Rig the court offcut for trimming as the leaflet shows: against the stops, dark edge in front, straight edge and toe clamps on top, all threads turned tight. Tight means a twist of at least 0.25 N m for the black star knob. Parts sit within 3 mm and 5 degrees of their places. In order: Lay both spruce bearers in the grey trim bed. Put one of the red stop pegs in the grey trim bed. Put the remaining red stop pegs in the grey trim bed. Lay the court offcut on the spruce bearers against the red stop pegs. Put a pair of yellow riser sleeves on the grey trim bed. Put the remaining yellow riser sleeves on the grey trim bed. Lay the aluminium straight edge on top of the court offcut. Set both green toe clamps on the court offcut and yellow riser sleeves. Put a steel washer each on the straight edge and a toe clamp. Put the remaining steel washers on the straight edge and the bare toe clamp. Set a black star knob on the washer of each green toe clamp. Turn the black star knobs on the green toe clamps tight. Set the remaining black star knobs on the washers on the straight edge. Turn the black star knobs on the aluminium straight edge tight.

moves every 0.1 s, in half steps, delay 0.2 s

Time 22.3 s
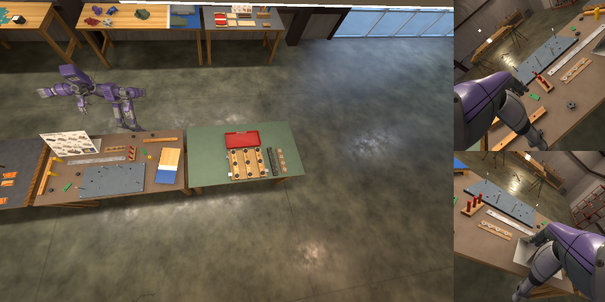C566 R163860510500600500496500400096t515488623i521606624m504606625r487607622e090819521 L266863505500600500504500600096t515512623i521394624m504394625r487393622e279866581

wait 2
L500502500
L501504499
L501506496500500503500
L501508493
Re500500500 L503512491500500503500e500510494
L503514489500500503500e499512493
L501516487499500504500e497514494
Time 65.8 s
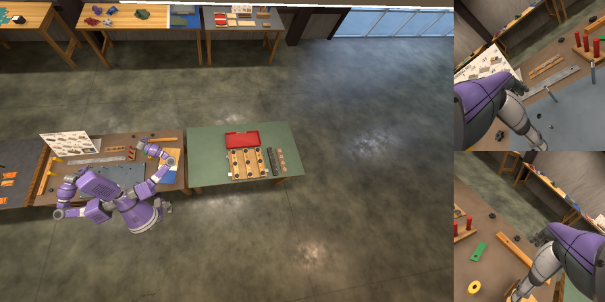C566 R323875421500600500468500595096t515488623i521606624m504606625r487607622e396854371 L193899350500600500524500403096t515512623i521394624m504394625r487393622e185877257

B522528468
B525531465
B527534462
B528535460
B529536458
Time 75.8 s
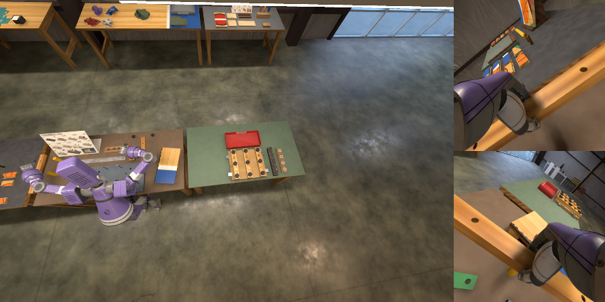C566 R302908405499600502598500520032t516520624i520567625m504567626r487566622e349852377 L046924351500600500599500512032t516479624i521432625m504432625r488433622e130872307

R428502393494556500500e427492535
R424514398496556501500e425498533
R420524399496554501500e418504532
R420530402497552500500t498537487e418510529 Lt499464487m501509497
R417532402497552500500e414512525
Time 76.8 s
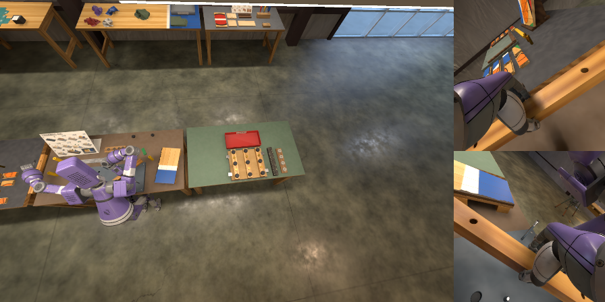C566 R263917353501600502571501430032t515520624i520567625m504567626r487567622e309846390 L046924351500600500599500512032t515479624i521432625m504432625r488433622e130872307

R396530423497552503500
R397530425497552503500
R399532426497550503500e429548492
R409532433497546503500e441574492
R439532454497532503500e467578496
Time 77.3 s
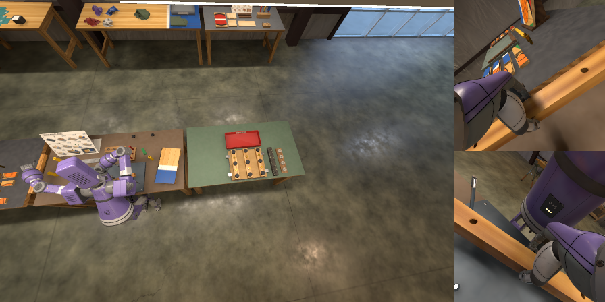C566 R237925333501600501533501406032t515520624i520567625m504567626r487567622e287852390 L046924351500600500599500512032t515479624i521432625m504432625r488433622e130872307

R467534473499518501500e482564496
R487520490e496536499
R496508496
hold
hold
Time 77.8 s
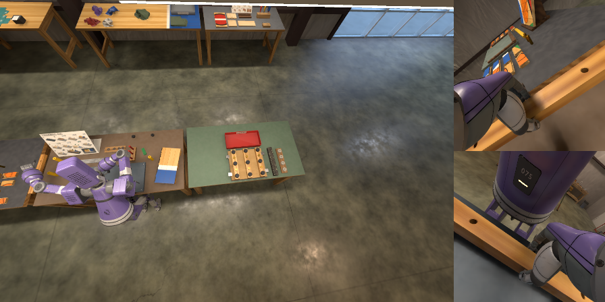C566 R226933325501600501514500401032t515520624i520567625m504567626r487567622e278867389 L046924351500600500599500512032t515479624i521432625m504432625r488433622e130872307

hold
R500502500499498501500
R500506500e501520499
R500510500500496500500e501528499
R501510499e500528497
R500508497500498500500e501524499
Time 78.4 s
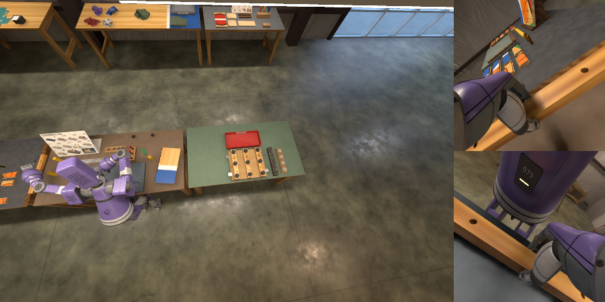C566 R226933325500600500515500401032t515520624i520567625m504567626r487567622e278869389 L046924351500600500599500512032t515479624i521432625m504432625r488433622e130872307

R500508500e504526499
R500510500e503524497
R500510500e503522497
R501510499e503524497
R500508500e506524497
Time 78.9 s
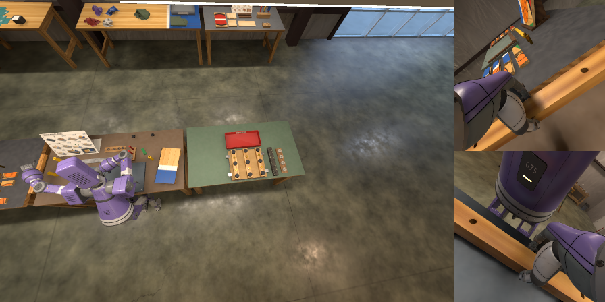C566 R226936325500600500517500401032t514520624i520567625m504567626r487567622e279876388 L046924351500600500599500512032t515479624i521432625m504432625r488433622e130872307

R500510500e504524496
R500498500e499492501
Re497484503
hold
Rt501537487i500482494m500487494
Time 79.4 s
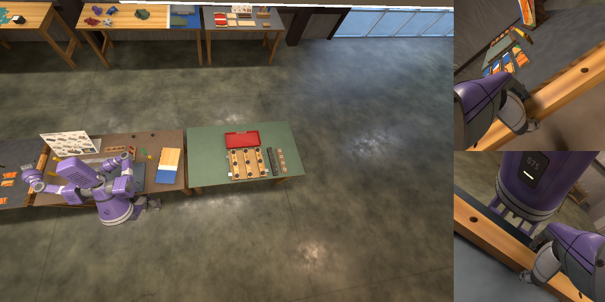C566 R226937325500600500516500401032t514520624i520567625m504567626r487567622e279880388 L046924351500600500599500512032t515479624i521432625m504432625r488433622e130872307

hold
hold
R501484499e503506500
R501472499e506512500
R501478501e506510500
Li500520494m500508498r501508497
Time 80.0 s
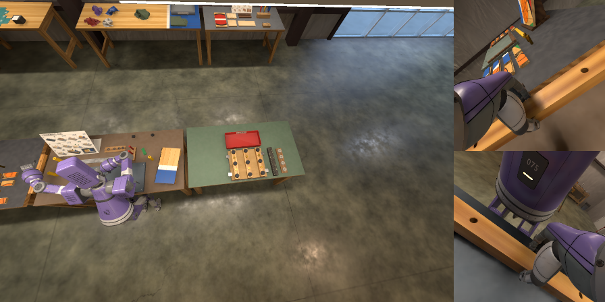C566 R226936325500600500517500401032t514520624i521567625m503567625r487567622e279879388 L046924351500600500599500512032t515479624i521432625m504432625r488433622e130872307

R500498500
hold
hold
R500502500e501510499
R503508500500500503500e506520497
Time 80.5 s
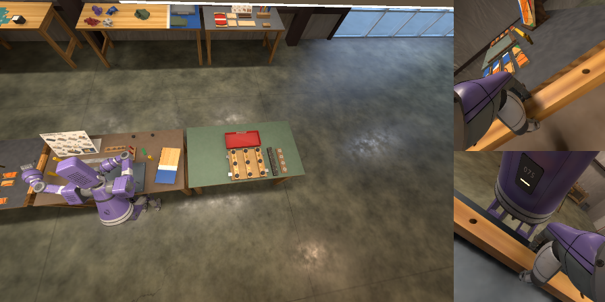C566 R226934325500600500516500401032t514520624i521567625m503567625r487567622e280881388 L046924351500600500599500512032t515479624i522432625m504432625r488432622e130872307

R503510500e507524496
R501510499e506524494
R500510500e503524494
R500510500e503524494
R500510500e504524493
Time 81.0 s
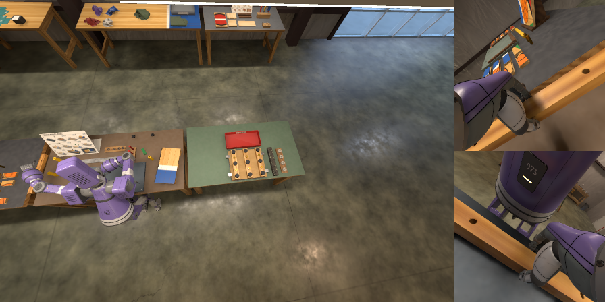C566 R227936325499600500517500401032t514520624i521567625m503567625r487567622e281885387 L046924351500600500599500512032t515479624i522432625m504432625r488432622e130872307

R500510500t502538487m501487495e503524491
R501510499e504524493
R500498500e500498500 L500498500
Re500488503
hold
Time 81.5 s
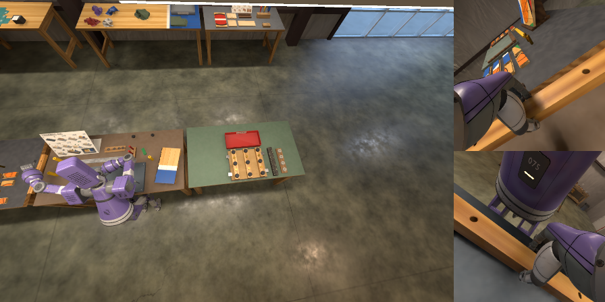C566 R226937325499600500516500401032t514520624i521567625m504567625r487567622e282891385 L046924351500600500599500512032t515479624i522432625m504432625r488432622e130872307

R503500500 Lt502464487i498520493m500509497r500508497
hold
hold
R503484500e501508499
R503472500e501514496
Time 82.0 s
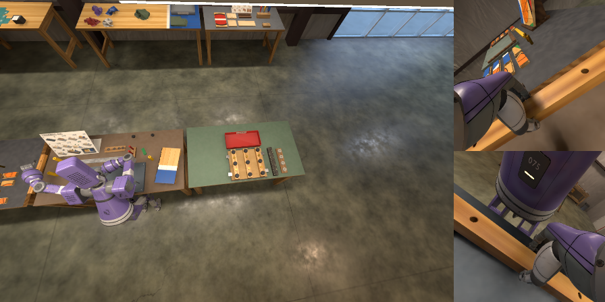C566 R226937325499600500516500401032t514520624i521567625m504567625r487567622e282890386 L046924351500600500599500512032t515479624i521432625m504432625r487433621e130872307

R501476499e500512497
hold
hold
hold
hold
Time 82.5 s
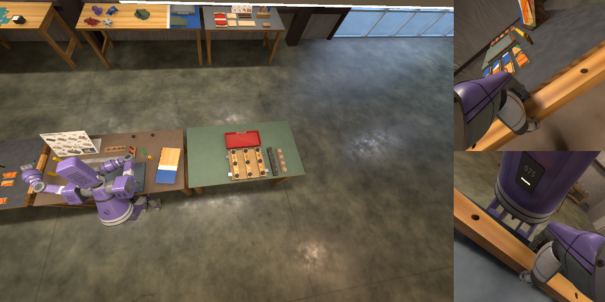C566 R226934325499600500516500401032t514520624i521567625m504567625r487567622e282892385 L046924351500600500599500512032t515479624i520432625m504432625r487433621e130872307

R506500500500500508500t504538487
R508502500500500514500
R508504500499500516500
R507506499497500514500
R506508500
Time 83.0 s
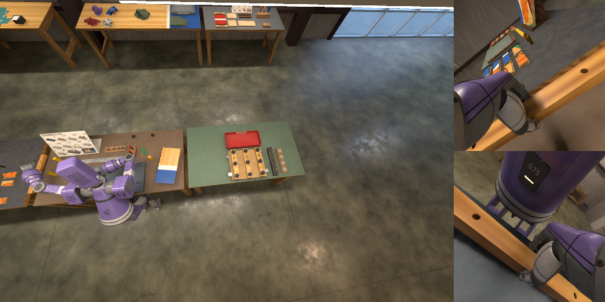C566 R226934325493600500516501401032t514520624i521567625m504567625r487567622e284893385 L046924351500600500599500512032t515479624i520432625m504432625r487433621e130872307

R506508500
R504508501
R503510500
R503510500 Lt500464487i500521493r501506498
R503510500
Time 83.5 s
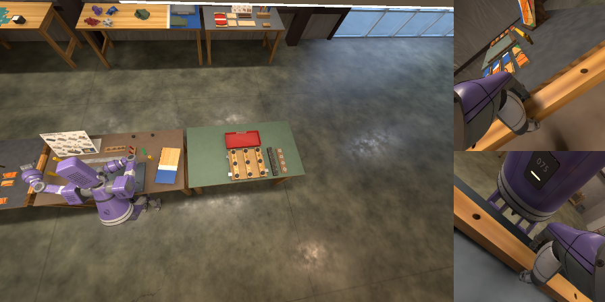C566 R227937324489599499516501401032t514520624i521567625m504567625r487567622e287895385 L046924351500600500599500512032t515479624i520432625m504432625r487433621e130872307

R501510501
R501512501
R503512500
R503510500
R503506500
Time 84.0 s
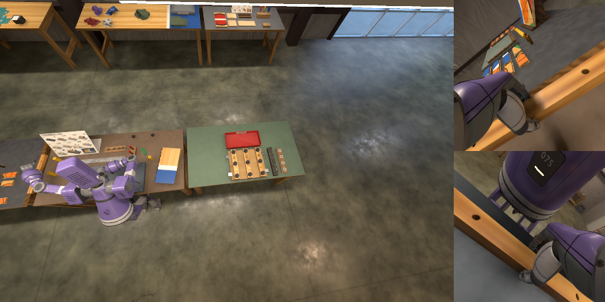C566 R227940324488599499516501401032t514520624i521567625m504567625r487566621e288897385 L046924351500600500599500512032t515479624i521432625m504432625r488432621e130872307

R501498501
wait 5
R503500500
R501504499500502500500
R501508499
R500508500500502500500
R501498501500500500500
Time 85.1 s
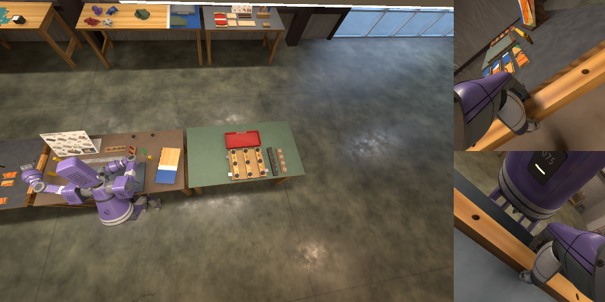C566 R227940324488599499516501401032t514520624i521567625m504567625r488566621e288897385 L046924351500600500599500512032t515479624i521432625m504432625r488432621e130872307

hold
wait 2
Rt504538486r500494498
hold
R503494500
R503480500
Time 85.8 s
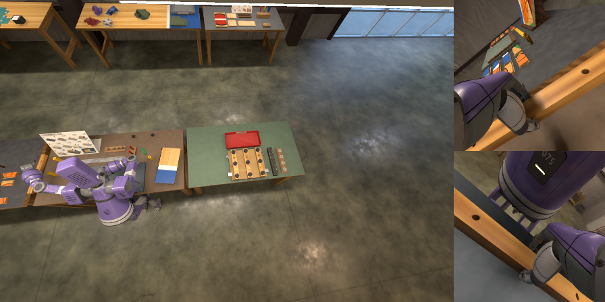C566 R227940324488599499516501401032t514520624i521567625m504567625r487566621e288897385 L046924351500600500599500512032t515479624i521432625m504432625r488432621e130872307

R503468500
R503462500
R503468500
hold
hold
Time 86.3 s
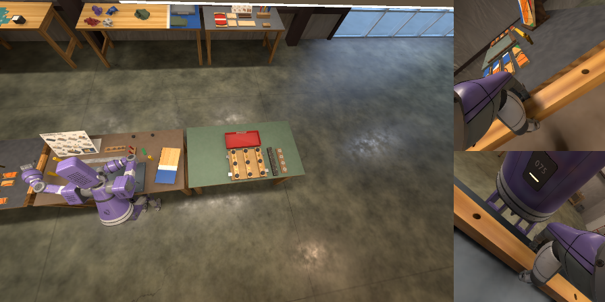C566 R227935324488599499516501401032t514520624i521567625m504567625r487567621e288895385 L046924351500600500599500512032t515479624i521432625m504432625r488432621e130872307

hold
hold
R497500500500498500500
R497502503500494497500
R497506503500490494500
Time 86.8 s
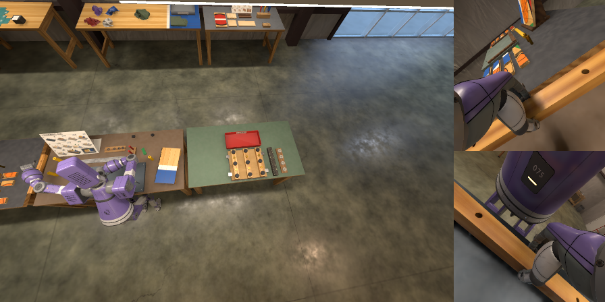C566 R227934324488599499516501401032t517520624i521567625m504566625r487565621e288894386 L046924351500600500599500512032t515479624i521432625m504432625r488432621e130872307

R497508503500490494500
R499510501501494496500
R500510500t500538486r501496499
R500510500
R500512500
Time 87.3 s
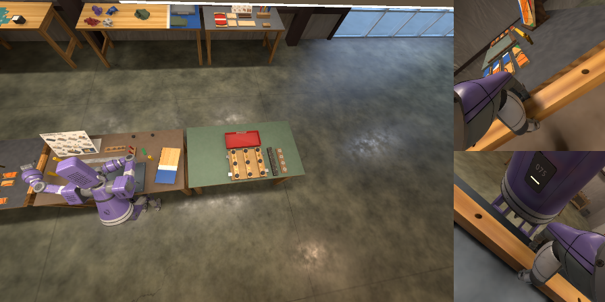C566 R227936325492600499522500403032t517520624i521568625m504566625r487565621e284894385 L046924351500600500599500512032t515479624i521432625m504432625r488432621e130872307

R500498500
hold
Lt502464487r500506498
Rt499537486
hold
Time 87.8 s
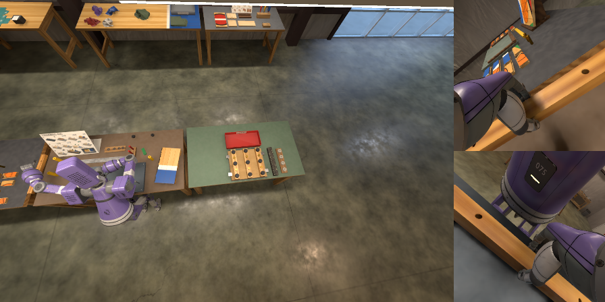C566 R226936325492600499522501402032t517520624i520568625m504566625r488565621e284894385 L046924351500600500599500512032t515479624i521432625m504432625r487432621e130872307

hold
R501488501
R501480501t498537487
hold
R500494500
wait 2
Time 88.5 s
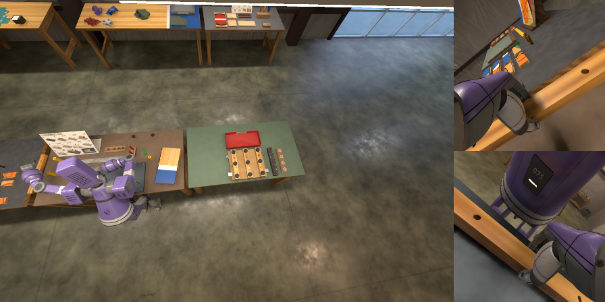C566 R227933325492600499522501403032t516520624i521567625m504567625r488566621e284893385 L046924351500600500599500512032t515479624i521432625m504432625r487432621e130872307

R500500500
R499504499
R499508499500502500500
R499508499
R500510500500502500500
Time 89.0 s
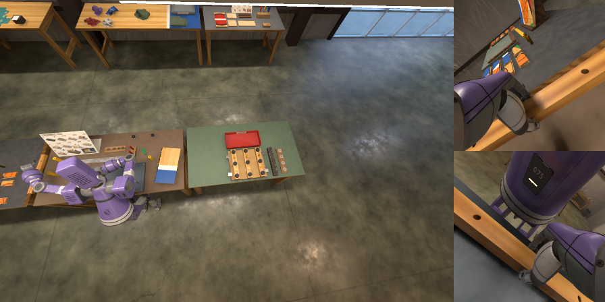C566 R226934325492600499522501403032t516520624i521567625m504567625r488566621e284893385 L046924351500600500599500512032t515479624i521432625m504432625r487432621e130872307

R500510500
R500510500
R500510500
R500510500
R500510500
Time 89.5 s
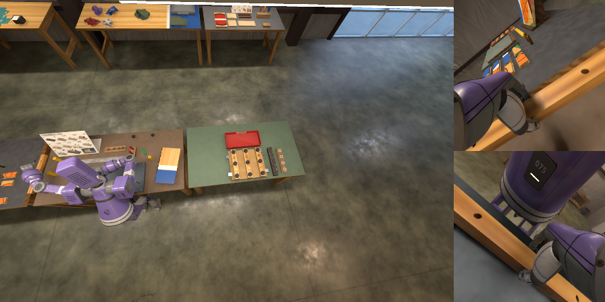C566 R226937325493600499521500402032t515520624i521567625m504567625r488566621e284894385 L046924351500600500599500512032t515479624i521432625m504432625r487432621e130872307

R500514500
R500498500
hold
Rt504538487i500480494m501488496r500496499
hold
hold
